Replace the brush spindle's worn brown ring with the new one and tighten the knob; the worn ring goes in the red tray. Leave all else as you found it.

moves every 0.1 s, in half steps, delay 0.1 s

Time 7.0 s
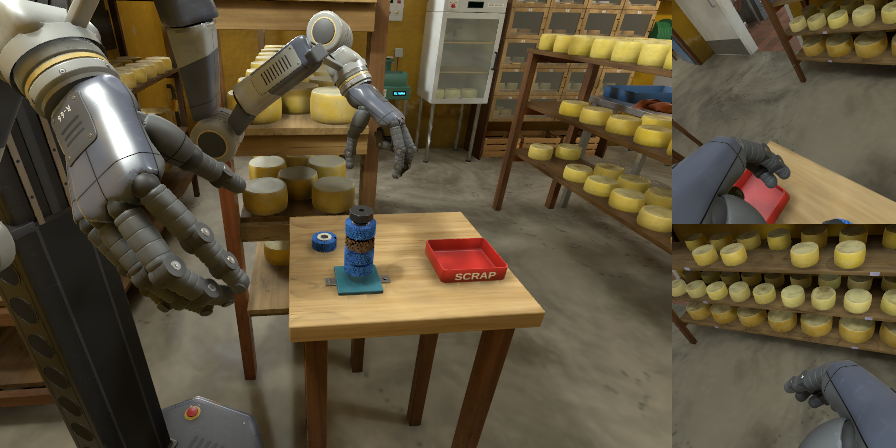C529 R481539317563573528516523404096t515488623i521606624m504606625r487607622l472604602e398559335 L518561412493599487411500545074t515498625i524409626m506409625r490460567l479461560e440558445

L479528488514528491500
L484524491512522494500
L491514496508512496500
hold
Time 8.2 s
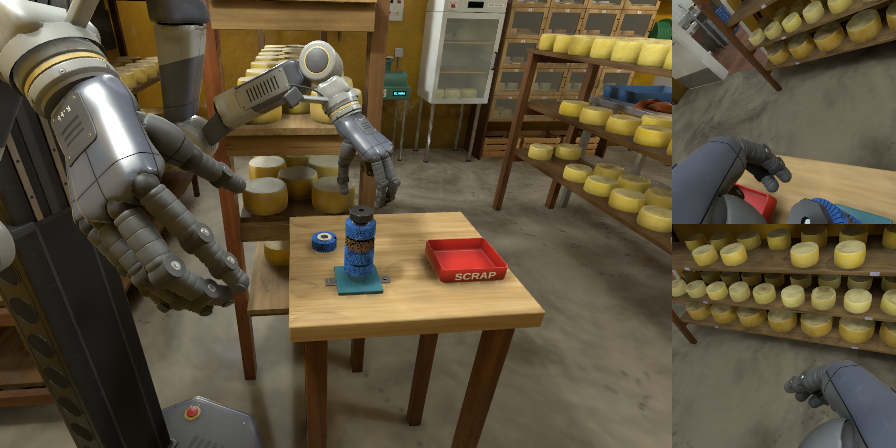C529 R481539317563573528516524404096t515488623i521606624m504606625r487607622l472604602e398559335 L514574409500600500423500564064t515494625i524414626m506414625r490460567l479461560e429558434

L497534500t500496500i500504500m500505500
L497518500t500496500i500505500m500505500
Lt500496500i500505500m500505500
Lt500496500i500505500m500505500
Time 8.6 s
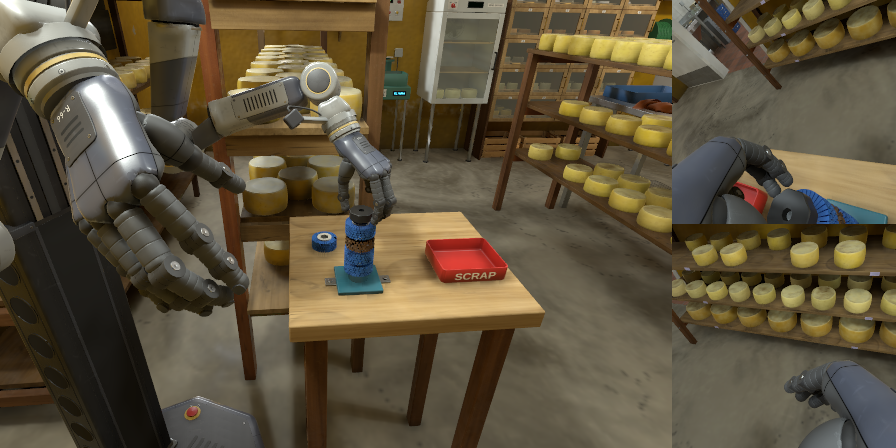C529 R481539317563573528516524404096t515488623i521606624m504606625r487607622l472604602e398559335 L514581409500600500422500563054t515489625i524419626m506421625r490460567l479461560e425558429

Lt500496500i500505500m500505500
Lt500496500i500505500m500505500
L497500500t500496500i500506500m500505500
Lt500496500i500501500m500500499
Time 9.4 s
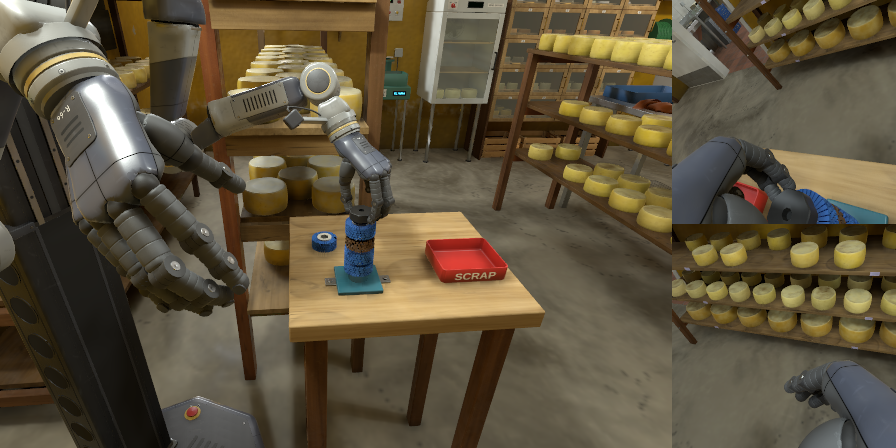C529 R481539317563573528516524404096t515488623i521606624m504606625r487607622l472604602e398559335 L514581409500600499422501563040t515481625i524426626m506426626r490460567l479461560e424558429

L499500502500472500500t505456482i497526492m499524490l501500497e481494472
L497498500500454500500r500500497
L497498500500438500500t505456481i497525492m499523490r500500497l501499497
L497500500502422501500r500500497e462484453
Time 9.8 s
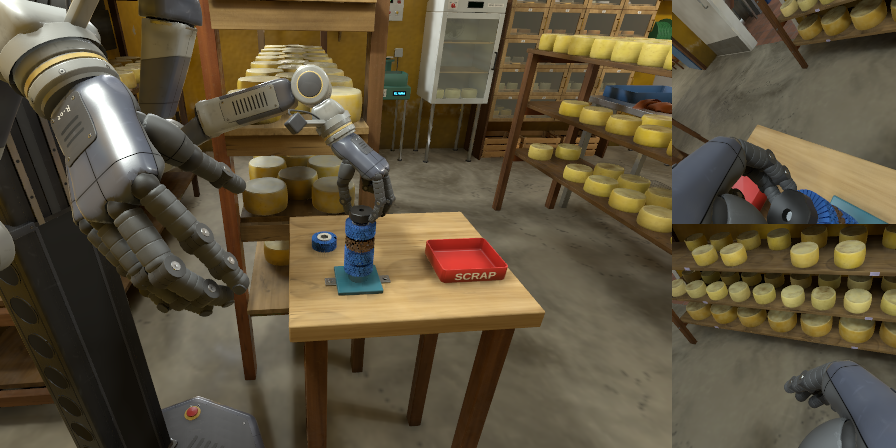C529 R481539317563573528516524404096t515488623i521606624m504606625r487607622l472604602e398559335 L514581409500600499408500540035t515479624i524428625m506429625r490460563l479461557e420557424

L497500500502408501500r500500497l500500498
L497502500500398500500r500500497l500500498e487482443
L499500502500402500500
L499498502500438500500m501523491r500499497l500499498
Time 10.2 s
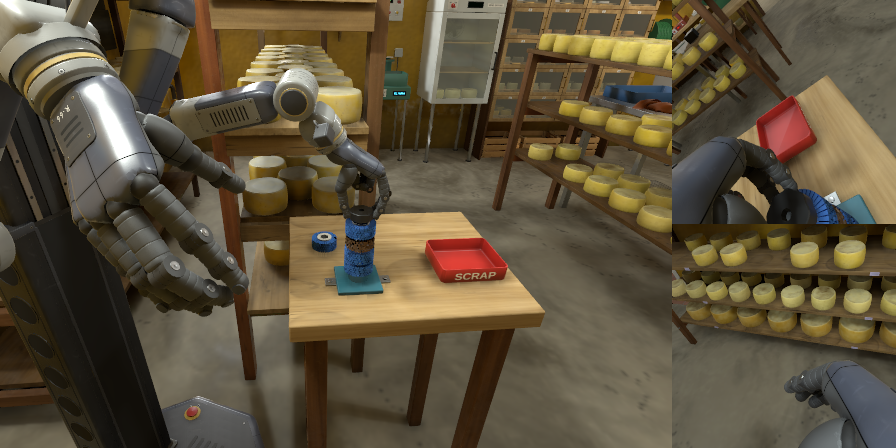C529 R481539317563573528516523404096t515488623i521606624m504606625r487607622l472604602e398559334 L514581409500600499404500472035t514479624i525428625m505429625r490460559l479460554e414553413

hold
L499500502500496500500
Lt507456481r499499499l500499499
hold
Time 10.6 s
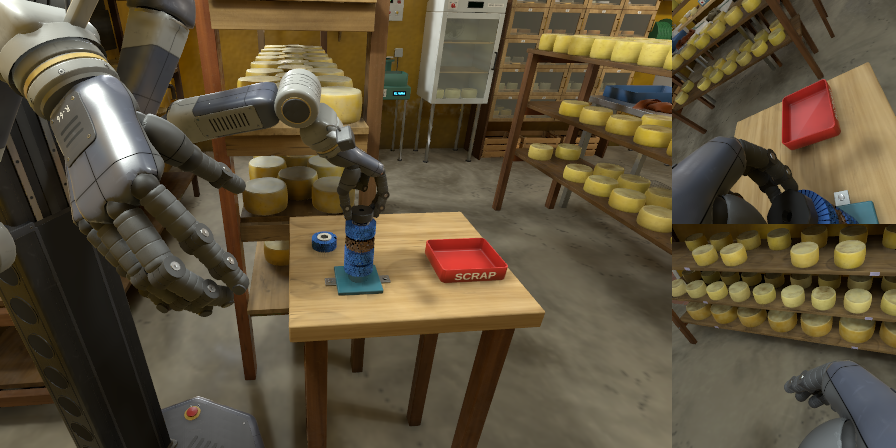C529 R481539317563573528516524404096t515488623i521606624m504606625r487607622l472604602e398559334 L514581410500600500411500454035t514479624i526429625m507429625r491459557l479459552e415551407

Lt506465489i496519495m499518494
Lt502488498i498506499m500506498r501500500
Lt500501500i500499500m500499500l500501501
Lt500502500i500498500m500498500
Lt500502500i501497500m500497500
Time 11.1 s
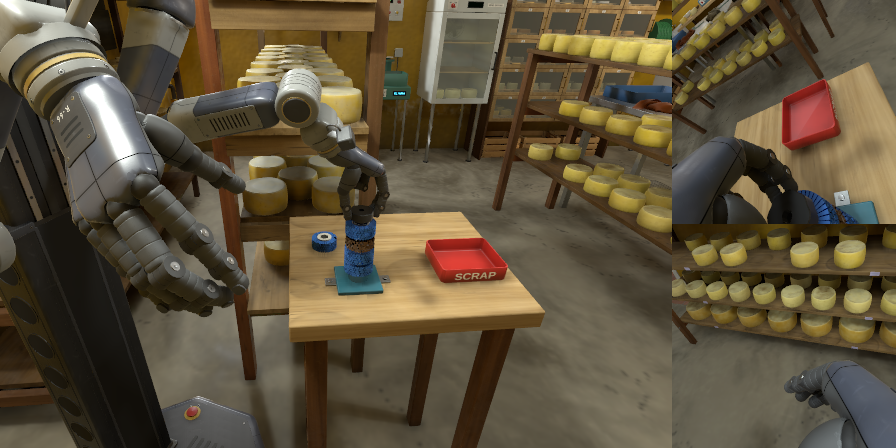C529 R481539317563573528516524404096t515488623i521606624m504606625r487607622l472604602e398559334 L514581410500600500411500454038t513481624i526428625m507429625r491458557l478459552e416551407

Lt500503500i500496500m500496500
Lt501510500i499489500m500488500r499500503l501501502
Lr499501504l501502503
Lt501506500i498493500m500493500r499501507l501501505
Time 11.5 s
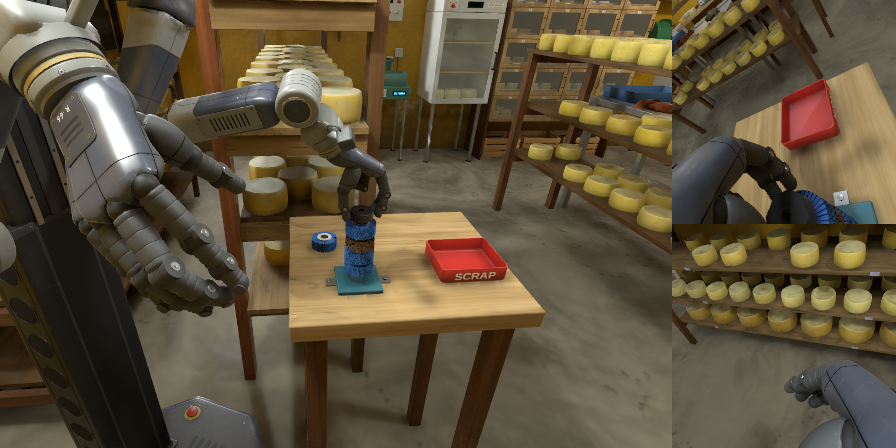C529 R481539317563573528516524404096t515488623i521606624m504606625r487607622l472604602e398559334 L514581409500600499411500454048t513486624i526422626m507422626r491459557l478460553e416551407

Lt501501500i499498500
Lr500500504l500500503
Lr500500502l500500502e507510527
Lt500499500r500500502e517522562
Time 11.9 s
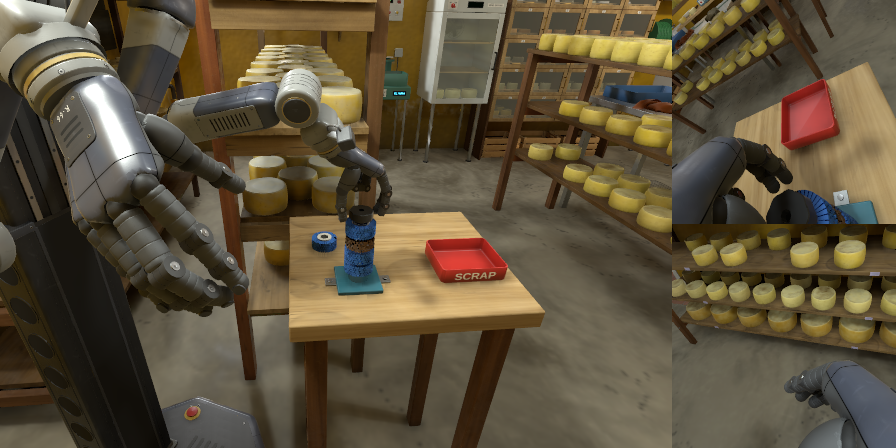C529 R481539317563573528516524404096t515488623i521606624m504606625r487607622l472604602e398559334 L514581409500600499411500454061t515492624i524416626m507415625r490460564l479461558e415551407

Le525526575
Le529524576
Le530518571
Le530512561
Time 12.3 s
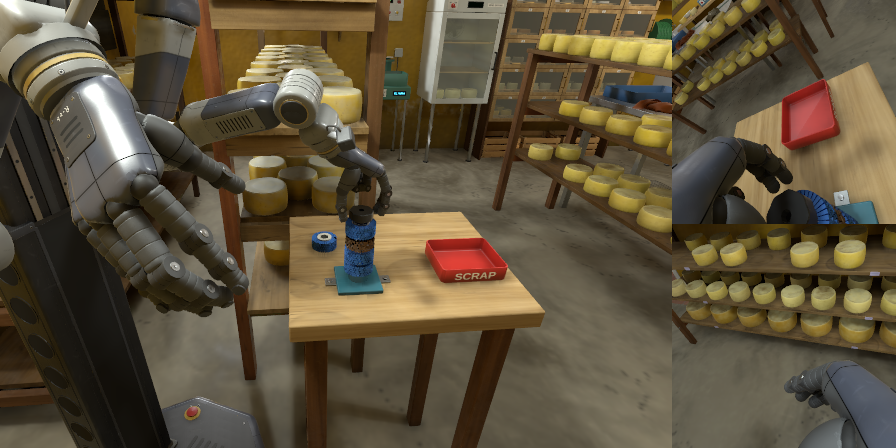C529 R481539317563573528516524404096t515488623i521606624m504606625r487607622l472604602e398559335 L514581409500600500411500454060t515491624i524416626m507415625r490460566l479461559e420556422

Le526508549
Le520504534
Le514502525
hold
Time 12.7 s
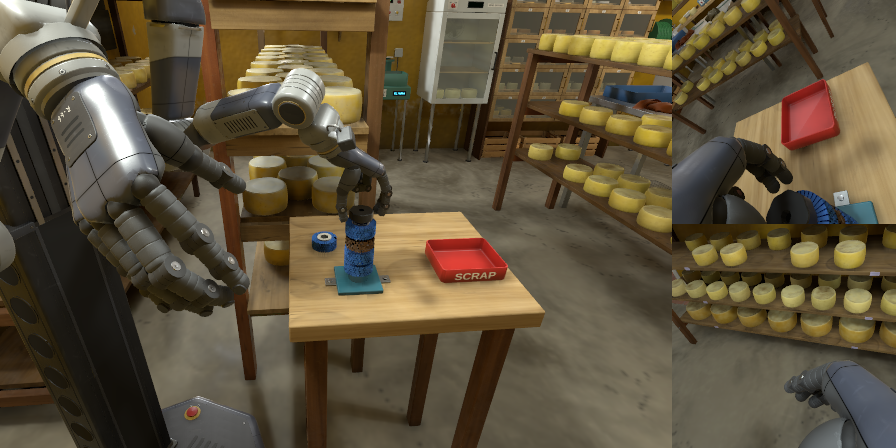C529 R481539317563573528516524404096t515488623i521606624m504606625r487607622l472604602e398559334 L514581409500600499411500454060t515491624i524416626m507415625r490460566l479461559e425558432

Le508502513
hold
hold
hold
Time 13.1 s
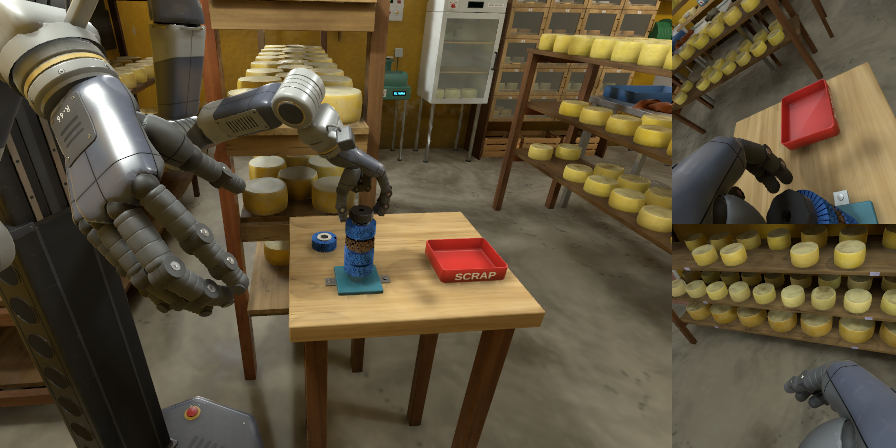C529 R481539317563573528516524404096t515488623i521606624m504606625r487607622l472604602e398559334 L514581409500600499411500455060t515491624i524416626m507415626r490460566l479461559e427558435

Le507500510
hold
L498498499
hold
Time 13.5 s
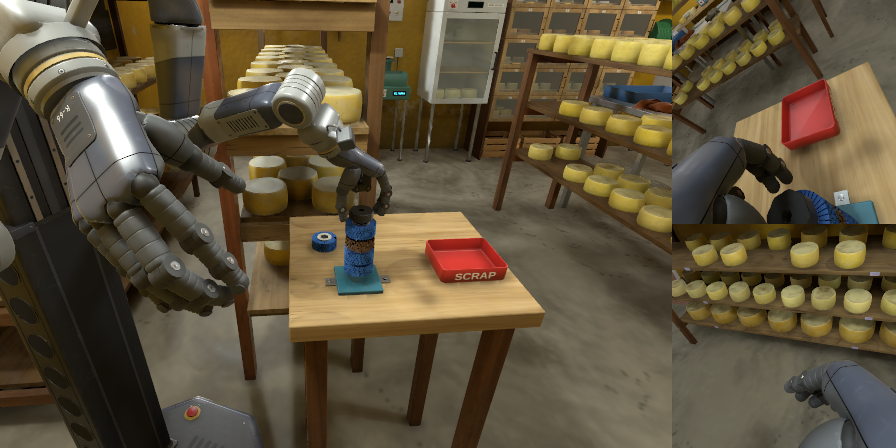C529 R481539317563573528516524404096t515488623i521606624m504606625r487607622l472604602e398559334 L514581409500600499411500455060t515491624i524416626m507415626r490460566l479461559e428558436

L517500497500502500500
L555500485500506500500e565502502
L576500493500508500500
L571498522501510498500
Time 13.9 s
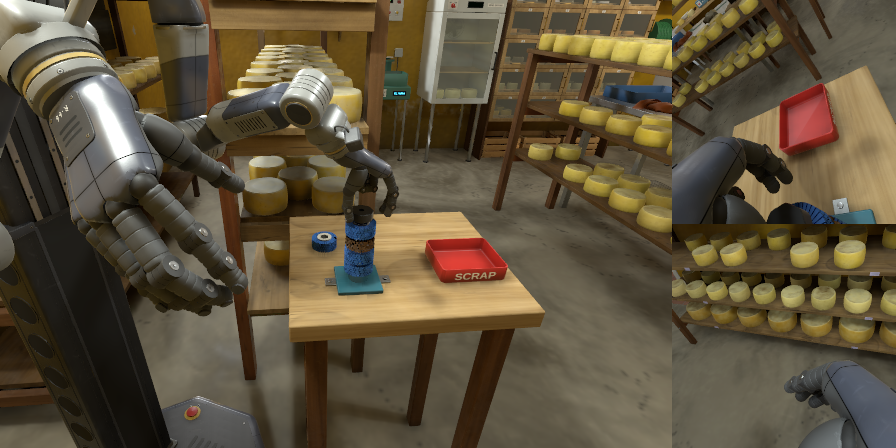C529 R480539317563573528516524404096t515488623i521606624m504606625r487607622l472604602e398559334 L519582409499600500410499456064t515495624i524416626m507415626r490460566l479461559e434559437

L539498555501508498500t499492500
L492500566500508500500t495492500
L454500550500510500500t491497500
L432500512500510500500t490504500
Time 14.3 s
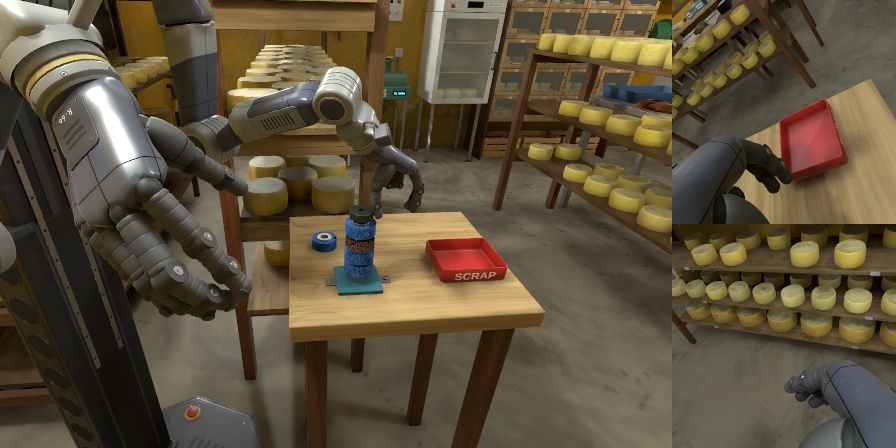C529 R481539316562573528516524404096t515488623i521606624m504606625r487607622l472604602e398559334 L529581415500600500408500462054t522484624i524416626m507415626r490460566l479461559e437559436

L439502468500510500500t494509500
L472502436500510500500t499511500
L515500432500510500500t505510500
L553498454501510498500t511504501
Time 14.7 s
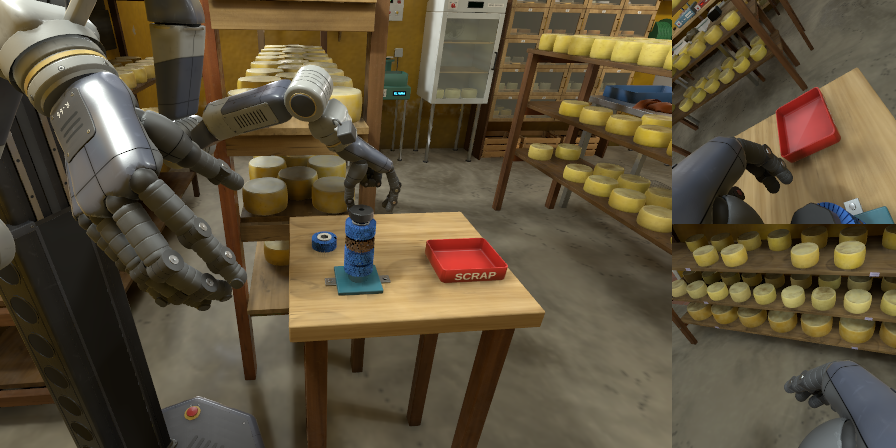C529 R480538318563573528516523404096t515488623i521606624m504606625r487607622l472604602e398559335 L518581413499600500405499468059t503490623i524416626m507415626r490460566l479461559e428558436

L565498495500508497500t514495502
L554498541500508497500t506489501
L518500565500508500500t499488500
L470500562500510500500t494490500
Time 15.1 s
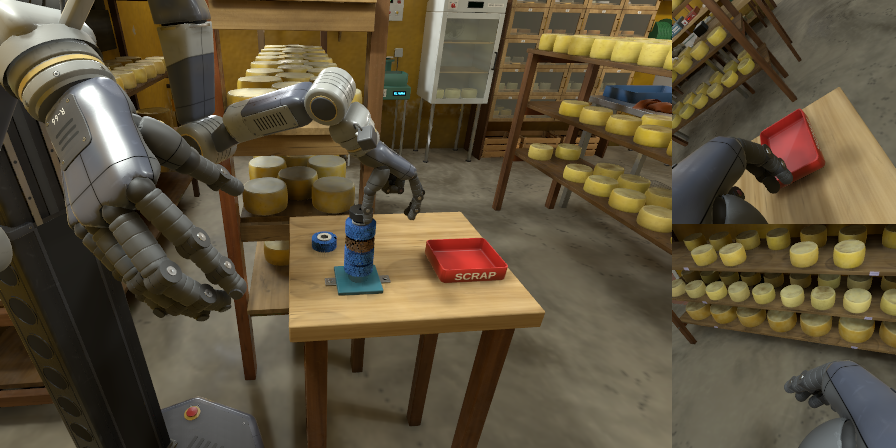C529 R481539316563573529516524404096t515488623i521606624m504606625r487607622l472604602e398559334 L529581409500600499403500475067t525498624i524416626m507415626r490460566l479461559e438559436

L438502531500510500500t491498500
L429502486500510500500t489507500
L451504448500512500500t494514501
L494502426500512500500t501516501
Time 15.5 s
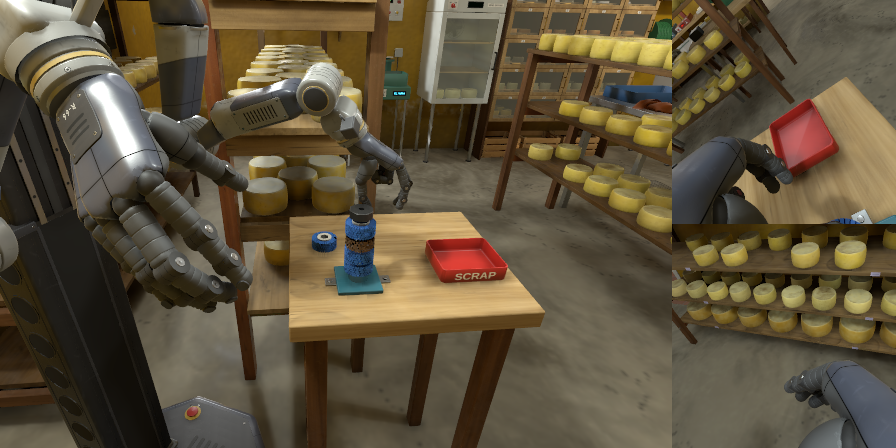C529 R481538318563573528516523404096t515488623i521606624m504606625r487607622l472604602e398559335 L521581417500600499402500480047t511477623i524416626m507415626r490460566l479461559e426558436

L534500436500510500500t509511501
L563500471500508500500t515499502
L566498518501508498500t511490501
L535500557501508498500t501488500
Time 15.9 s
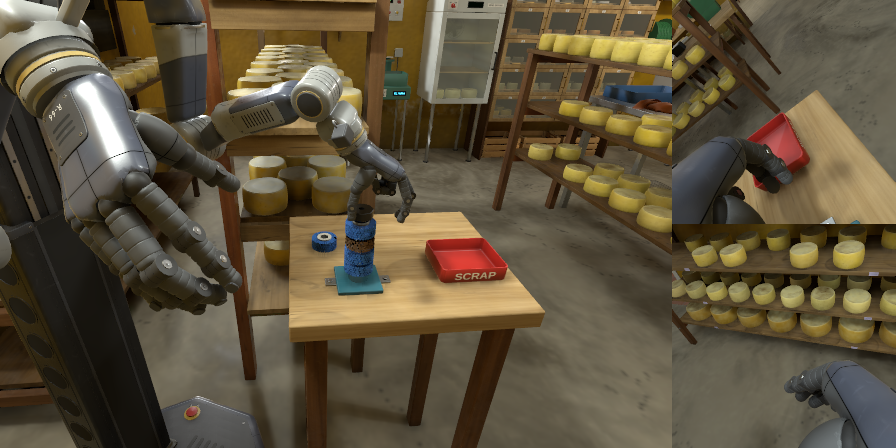C529 R479539316563572528516524404096t515488623i521606624m504606625r487607622l472604602e398559334 L524581405499600500401499489072t518503624i524416626m507415626r490460566l479461559e435559436

L492500566500508497500t495489500
L448500549500510500500t493495500
L429502510500512500500t490505501
L437504461500512500500t491514501
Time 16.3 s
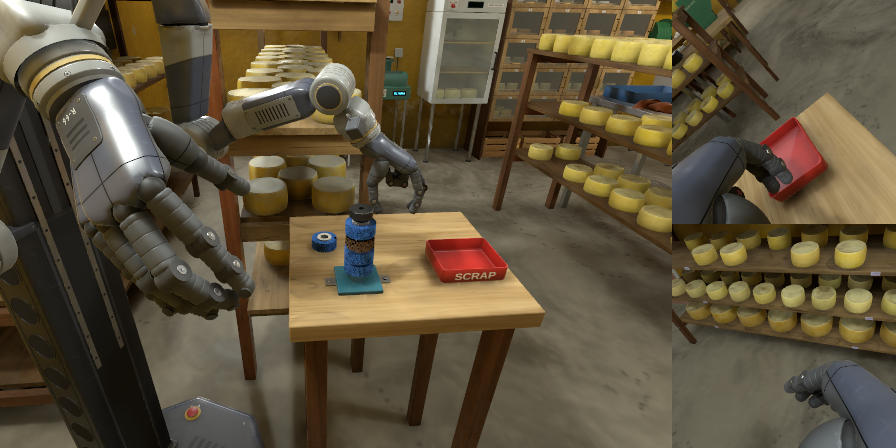C529 R482539317562573528516524404096t515488623i521606624m504606625r487607622l472604602e398559335 L527580415500600500400500494046t521476623i524416626m507415626r490460566l479461559e431559436

L469504431500510500500t497519501
L516504427499510502500t507516501
L551500453500510500500t514504502
L568498498500508497500t516493502
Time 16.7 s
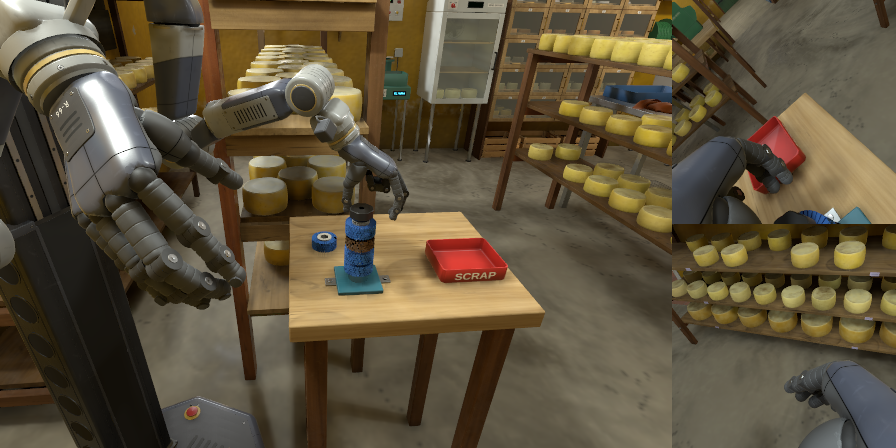C529 R480538318563572528516523404096t515488623i521606624m504606625r487607622l472604602e398559335 L520581407499600500400499502071t502502622i524416626m507415626r490460566l479461559e429558436

L553502539501508498500t505487501
L512502565500508500500t496486500
L469500564501510498500t489489500
L433502531501510498500t486500500
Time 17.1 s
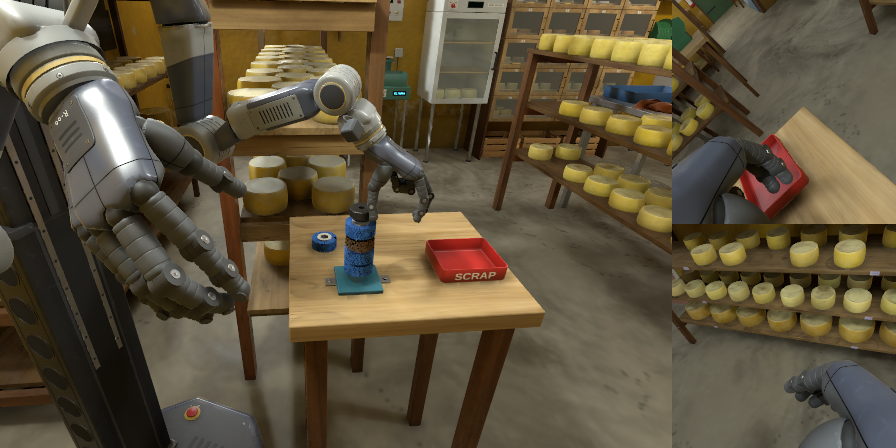C529 R481539315562573529516524404096t515488623i521606624m504606625r487607622l472604602e398559334 L530580408500600499400500507057t530488624i524416626m507415626r490460566l479461559e436559436

L430504484500512500500t489510500
L453504442499512502500t497516501
L495502425500510500500t505514501
L537502438500510500500t512505502
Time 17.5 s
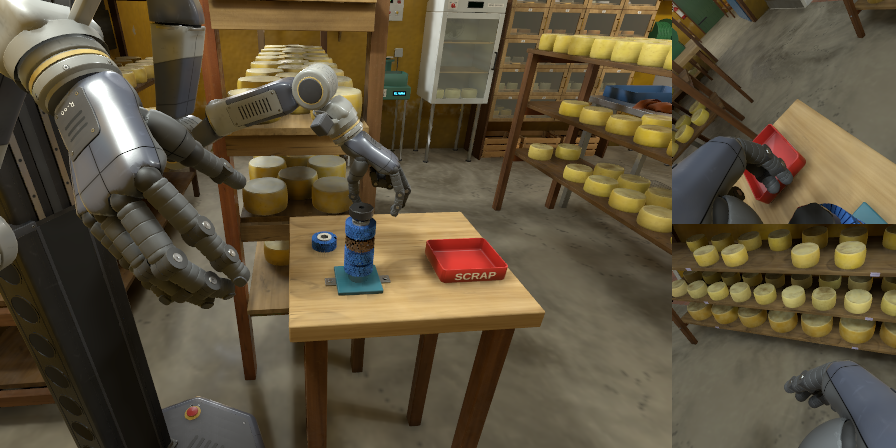C529 R480538318563573528516523404096t515488623i521606624m504606625r487607622l472604602e398559335 L519580410500600500401500515060t502490622i524416626m507415626r490460566l479461559e425558435

L562500476498508499500t516495502
L564502527500508497500t505489500
L531504559501508498500t498490500
L481502570500510500500t494495500
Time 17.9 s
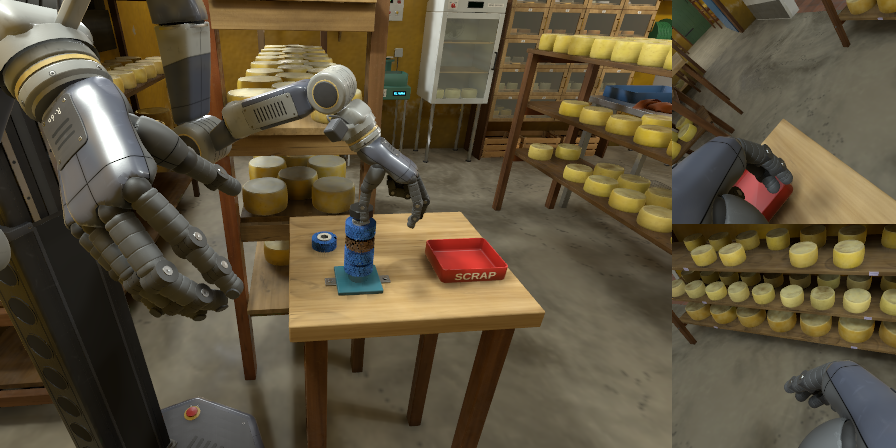C529 R480539315563573529516524404096t515488623i521606624m504606625r487607622l472604602e398559334 L528580403500600500402500521063t525494624i524416626m507415626r490460566l479461559e436559436

L435500549498510499500t493501500
L406498501498510499500t496506500
L415496471500508500500t499507500e425490480
L457496474t501504500
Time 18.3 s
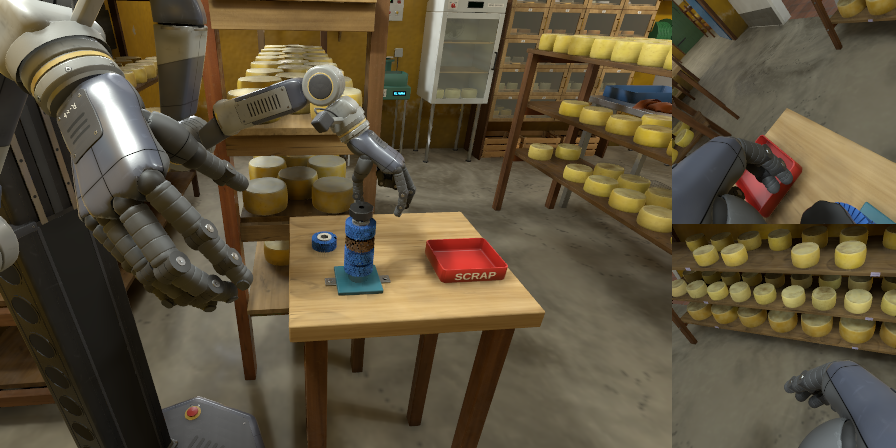C529 R481538318563573528516523404096t515488623i521606624m504606625r487607622l472604602e398559335 L520580413500600499404500528057t514488624i524416626m507415626r490460566l479461559e424558434

Lt501502501
L503502500
hold
L496500505500506500500t500496500i500505500m500505500
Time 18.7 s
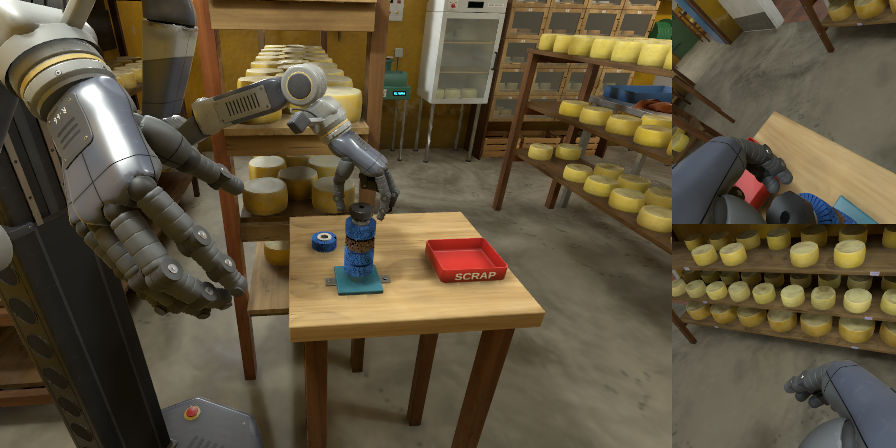C529 R481539316563573529516524404096t515488623i521606624m504606625r487607622l472604602e398559334 L514580409500600500404500529061t515492625i524416626m507415626r490460566l479461559e420557433

L495498504500516500500
L496498502498522499500i500505500m500505500
R498500499 L499500502500524500500t500496500i500505500m500505500
L500500503500520500500t500496500i500505500m500505500
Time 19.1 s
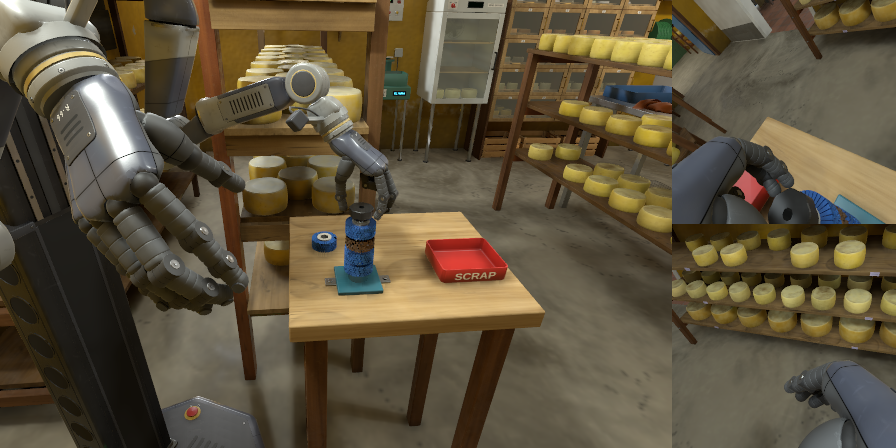C529 R480539317563573528516523404096t515488623i521606624m504606625r487607622l472604602e398559335 L514580410500600499408500539053t515488625i524420626m507420626r490460566l479461559e421557432

L500500503500512500500t500496500i500506500m500506500
Lt500496500i500506500m500506500
Lt500496500i500506500m500506500
Lt500495500i499501500m500506500
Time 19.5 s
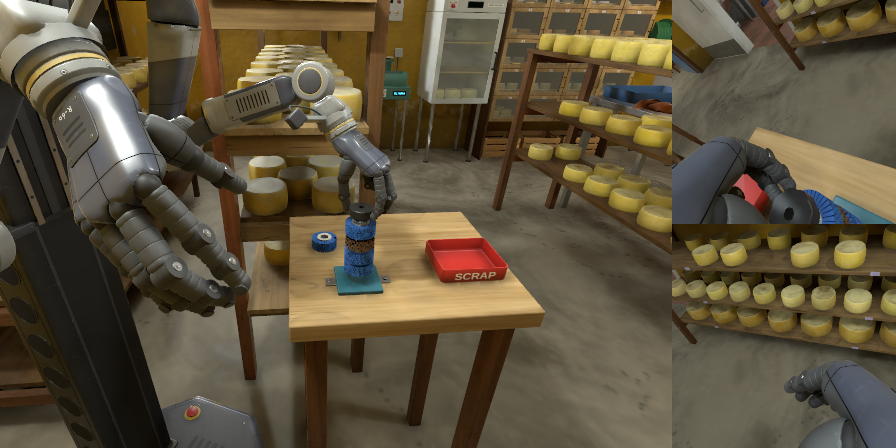C529 R481539317563573528516524404096t515488623i521606624m504606625r487607622l472604602e398559334 L515580410500600500412500548042t515484625i524426626m507427626r490460566l479461559e422558433

Lt500499500m500501500
Lt501484497i498510498m499508497r500500499l500500499
Lt503468490i498519495m499516493r500500497l501500497
L497500500500482500500t503465488i498521494m499518492
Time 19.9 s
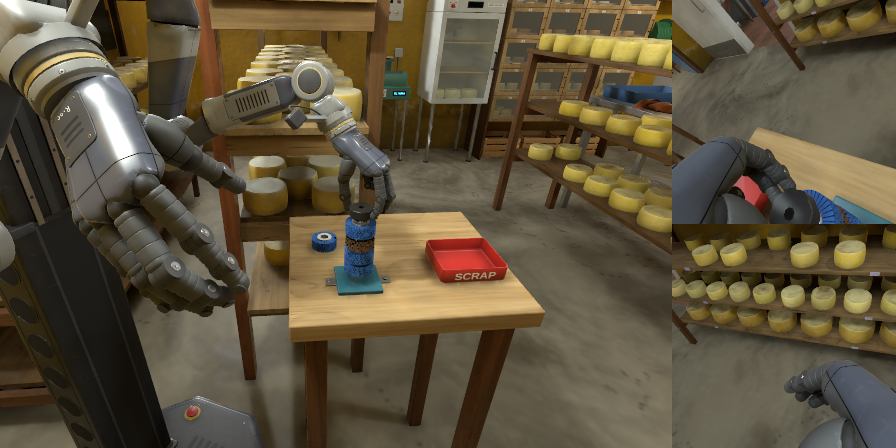C529 R481539317563573528516524404096t515488623i521606624m504606625r487607622l472604602e398559335 L515580410500600500412500548038t515481625i524426626m506429626r490460566l478461559e422558433

L497498500500444500500t503464488i498522494m499518493r500500497
L497496500500418500500t504464487r500500497l501499498
L497496500500410500500t505460484i497524493m500520492l501500498
L498488499501426498500t505457482i497526492m500521491r500500497l500500498
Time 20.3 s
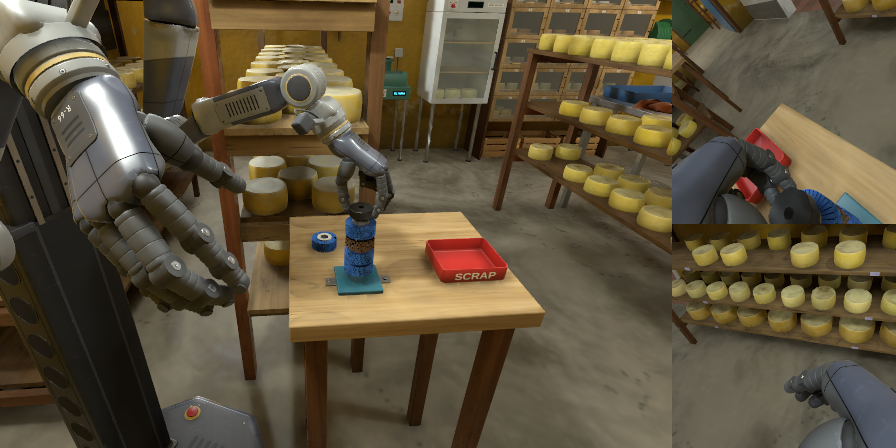C529 R481539317563573528516524404096t515488623i521606624m504606625r487607622l472604602e398559335 L514580410499600500401499514035t514479624i524428626m505431625r490460562l479461556e419557433

L500476500501460498500l500500498
L501472508r500499497l500500498
L504476525
L509486546r500499498l500499498
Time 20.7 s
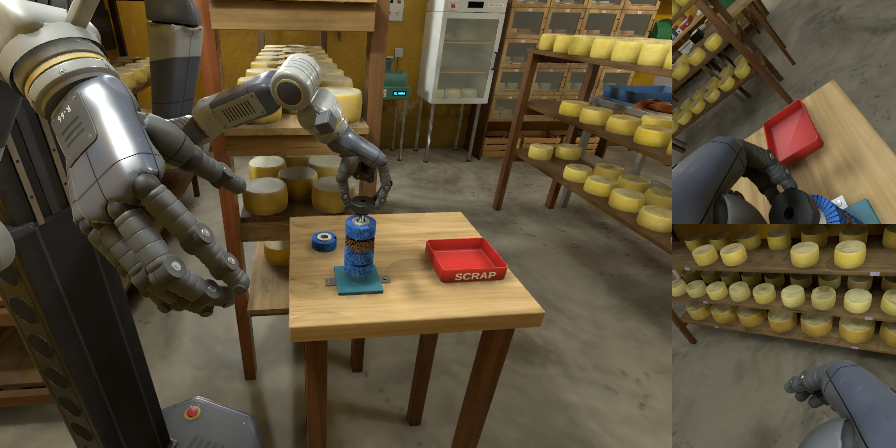C529 R481539317563573528516524404096t515488623i521606624m504606625r487607622l472604602e398559334 L515576410500600500402500479035t514479624i525428626m506431625r490460559l479460553e424558435

L512498568
L516516583
L520534588500502500500t507457482r499499499l500499499
L519550586
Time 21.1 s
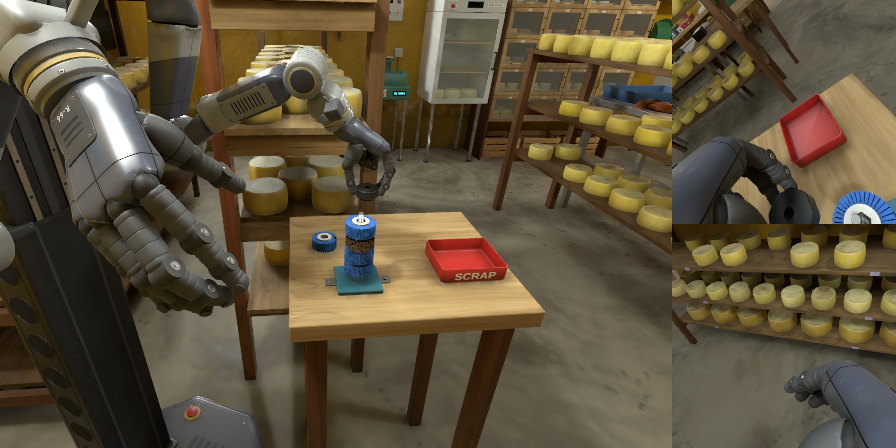C529 R481539317563573528516524404096t515488623i521606624m504606625r487607622l472604602e398559335 L518576424500600500402500479035t514479624i525428626m506431625r490459557l479459551e423558433

L518564577
L517574569r500499499l500499500
L514580562
L511584553500502497500
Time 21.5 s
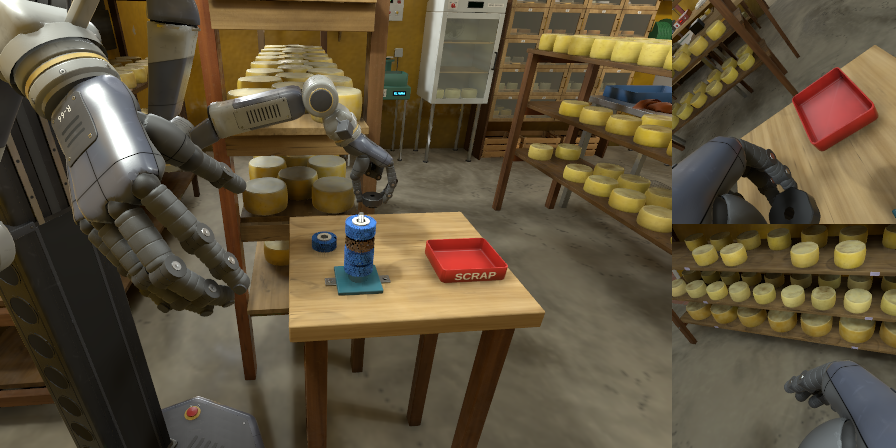C529 R481539317563573528516524404096t515488623i521606624m504606625r487607622l472604602e398559334 L522590441499600500402499480035t514479624i525428626m505431625r490458556l478458551e422558431

L510586541
L506580529
L503566517
L500550507
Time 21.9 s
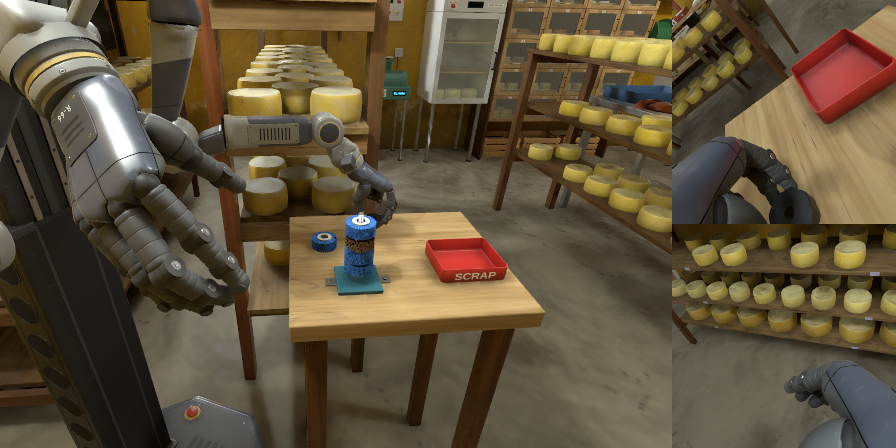C529 R481539317563573528516523404096t515488623i521606624m504606625r487607622l472604602e398559334 L525608451500600499402500481035t514479624i525428626m505431625r490457556l478458551e424558430

L499534502
L498520499
L498508499
hold
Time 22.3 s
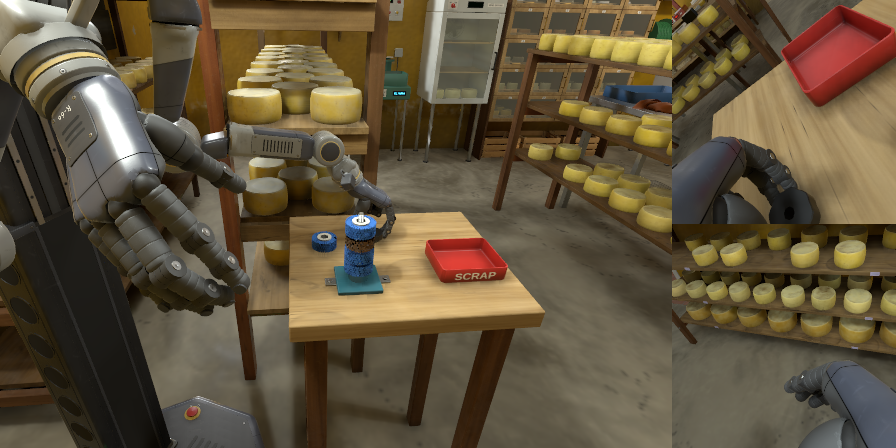C529 R481539317563573528516523404096t515488623i521606624m504606625r487607622l472604602e398559334 L525617452500600499402500481035t514479624i525428626m505431625r490457556l478458551e424558430

hold
hold
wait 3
Le499500509
hold
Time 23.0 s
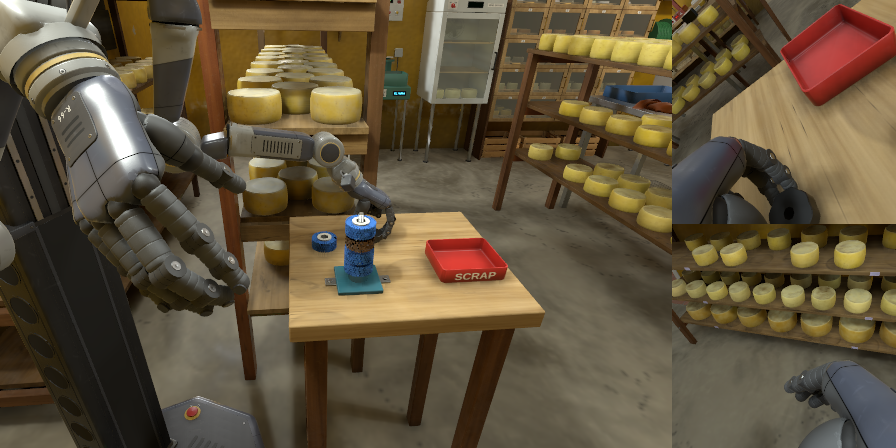C529 R481539317563573528516524404096t515488623i521606624m504606625r487607622l472604602e398559335 L525617452500600500402500481035t514479624i525428626m505431625r490457556l478458551e424558430

Lt507457482i495526491m500520492
Lt504474493i497515496m500512496
L499498502t500498500i500502500m500501500
Lt499501500i502499500m500499500
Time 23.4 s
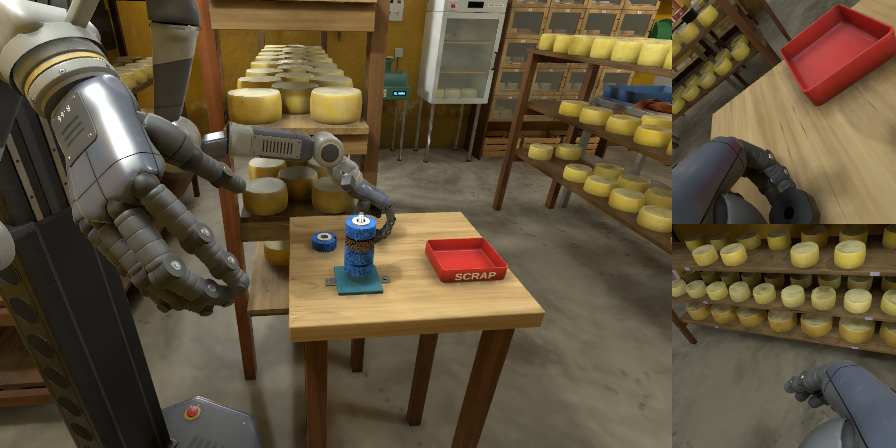C529 R481539317563573528516523404096t515488623i521606624m504606625r487607622l472604602e398559335 L525617452500600499402500481035t515479624i523427626m506431625r490457556l478458551e424558431

Lt499502500i501498500m500497500
Lt500502500i500496500m500496500
L497498500t500506500i500494500m500493500r500501502l500501501
L497488500t500513499i499487499m500486500r500501504l501502503
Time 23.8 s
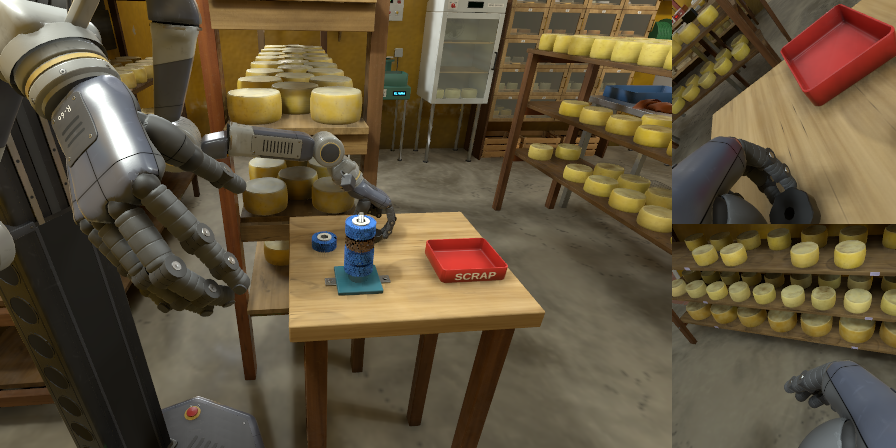C529 R481539317563573528516524404096t515488623i521606624m504606625r487607622l472604602e398559335 L525617452500600500402500481041t514483625i525425626m506428625r490457556l478458551e424558431

L498470499t500514500i499487500m500485500l501502506
L495450496494498498500t501509500m501489500r500501506l501501503e493500507
L485432489484494495500l500500502
L476424478473492493500r500501505l500500502
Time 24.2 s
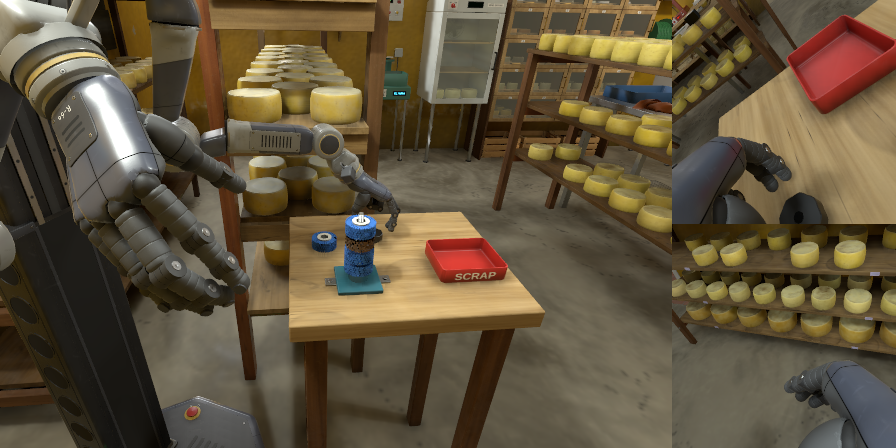C529 R481539317563573528516524404096t515488623i521606624m504606625r487607622l472604602e398559334 L525611451501600498402500480070t515496625i524411626m506412625r490459561l478460556e423558432

L468428469468488489500r500501503
L463438456467488488500t500499500r500500502
L463448446465488490500r500500501l500500502
L466454441465488490500
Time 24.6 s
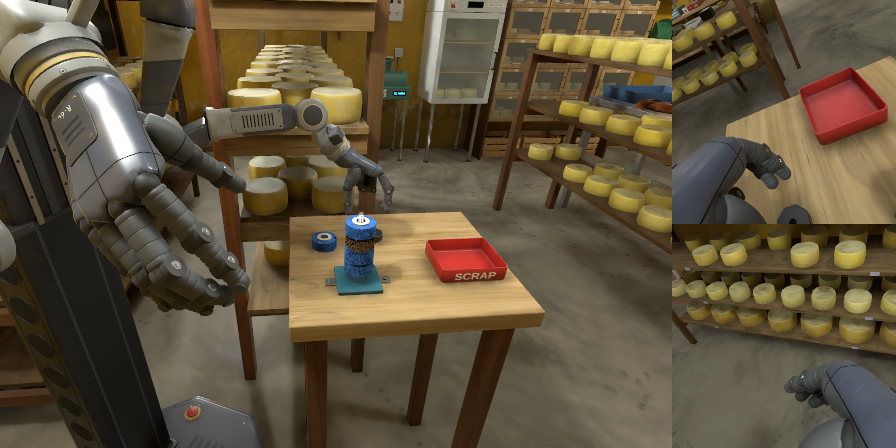C529 R481539317563573528516523404096t515488623i521606624m504606625r487607622l472604602e398559334 L519595444509597476404502473071t515497624i524410626m506410625r490460566l478460557e414556431

L469458438465488490500
L474462434465488490500l501501501
L479464430468490489500
L484468437473492490500
